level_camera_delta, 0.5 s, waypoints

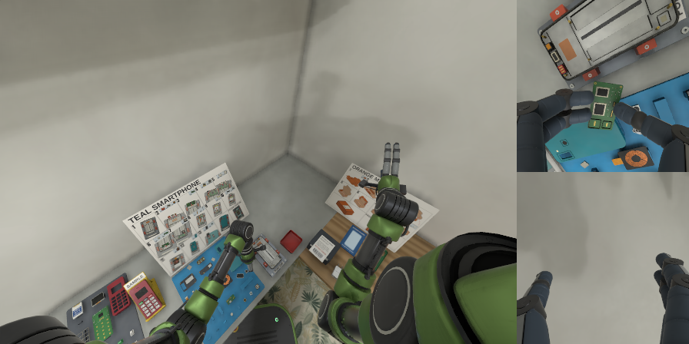R 470 433 457, 34 -19 92, -33 -94 -8, 126, tips 0 -75 146, 12 74 147, -12 74 147. L -43 900 272, 5 98 18, 18 17 -97, 22, tips 0 21 129, 12 -18 131, -12 -20 131. Base. Camera 1707, 0 73 68, 100 0 0

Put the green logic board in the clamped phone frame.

R501501501500500500500t500500500i500500500m500500500 L547509567473434498485t500496499i500503498m500503499
